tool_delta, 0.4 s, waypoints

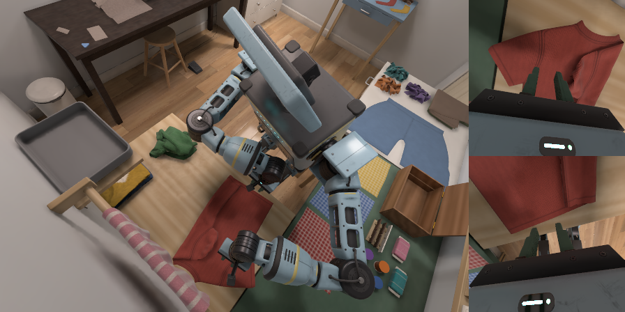R 219 863 320, -7 100 6, -76 -9 65, 34. L 100 869 27, -13 98 -15, -84 -3 54, 31. Base. Camera 1709, 12 87 47, 99 -14 0

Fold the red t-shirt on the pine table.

R500500500 L500500500500500500500 B495511500
